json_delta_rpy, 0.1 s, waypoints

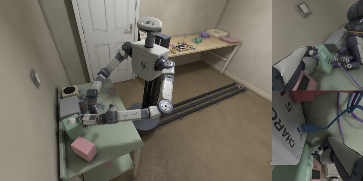R 697 29 799, 81 58 -12, -24 13 -96, 0, tips 15 38 124, 16 55 126, 7 45 63, -10 42 56, -22 42 51. L 713 89 874, 29 -36 -89, -57 68 -46, 0, tips 33 -78 95, 29 -114 120, 5 -40 63, -10 -37 59, -22 -37 54. Base. Camera 836 627 1598, -55 -51 -66, -71 70 5

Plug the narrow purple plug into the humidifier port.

{"right": {"position": {"x": 4.4, "y": -0.6, "z": -2.0}, "rotation": {"roll": -0.3, "pitch": -0.4, "yaw": 0.1}, "thumb": {"thumb_x": 1.5, "thumb_y": 8.1, "thumb_z": -3.4}, "index": {"index_x": 1.8, "index_y": -9.5, "index_z": -3.3}, "middle": {"middle_x": 0.0, "middle_y": -0.3, "middle_z": 0.5}, "ring": {"ring_x": -0.1, "ring_y": 0.2, "ring_z": -0.1}, "little": {"little_x": 0.3, "little_y": 0.0, "little_z": -0.1}}, "left": {"position": {"x": -1.2, "y": 3.1, "z": -18.8}, "rotation": {"roll": 2.5, "pitch": 1.9, "yaw": -0.2}, "thumb": {"thumb_x": -0.2, "thumb_y": 0.0, "thumb_z": -0.6}, "index": {"index_x": -3.0, "index_y": 34.3, "index_z": 7.1}, "middle": {"middle_x": 0.0, "middle_y": 0.0, "middle_z": -0.1}, "ring": {"ring_x": -0.1, "ring_y": -0.3, "ring_z": 0.3}, "little": {"little_x": 0.2, "little_y": 0.0, "little_z": -0.1}}, "base": {"forward": 0.2, "left": -0.1, "turn_left": 0.0}}
